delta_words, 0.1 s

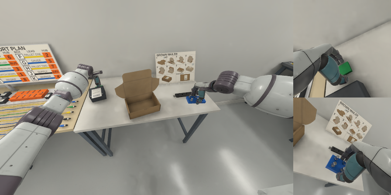R 350 496 488, 1 100 0, -2 0 100, 51, tips 21 21 153, 30 92 155, 6 92 155. L -468 597 758, 3 100 -5, 37 -6 -93, 56, tips 22 -20 153, 30 -96 155, 6 -96 155. Base. Head -7 45. Camera 1482, 0 71 71, 100 0 0

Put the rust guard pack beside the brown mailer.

R up 1 close 15t500518497i500488498m499494499 L left 1 down 12 tipaway 0 open 1t500500500i500500500m500500500
